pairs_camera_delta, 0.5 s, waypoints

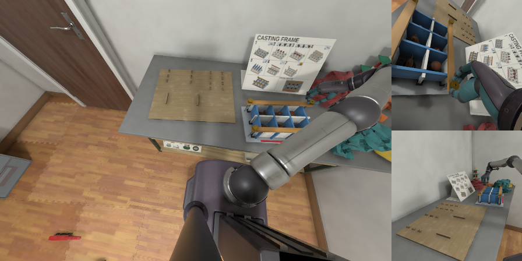R 619 -154 690, 0 44 90, -89 -41 21, 20, tips 15 29 124, 24 63 125, 6 64 125, -10 40 63, -21 39 57. Base. Camera 671, 0 -44 -90

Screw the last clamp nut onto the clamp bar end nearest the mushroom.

position x=+0 y=+1 z=-1 rotation rx=-0.2 ry=+20.3 rz=+41.0 grip=-15 thumb thumb_x=+0 thumb_y=+8 thumb_z=-2 index index_x=-1 index_y=-4 index_z=-1 middle middle_x=+0 middle_y=-5 middle_z=-1 ring ring_x=+0 ring_y=+0 ring_z=-5 little little_x=+0 little_y=+0 little_z=-3 | base forward=+0 left=+0 turn_left=+0.0
